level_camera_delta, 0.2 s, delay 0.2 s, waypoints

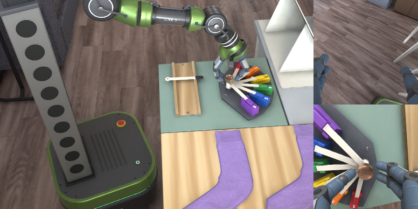R 184 934 1036, -4 100 0, -99 -4 13, 35, tips 0 -27 146, 12 26 146, -12 25 146. L -242 789 1700, 60 71 36, 51 0 -86, 126, tips 0 75 145, 12 -74 147, -12 -74 147. Base. Camera 1780, -5 71 70, 100 7 0

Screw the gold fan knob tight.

R501500499500495499498t500504500i500497501m500497500 L500500500 B501500501
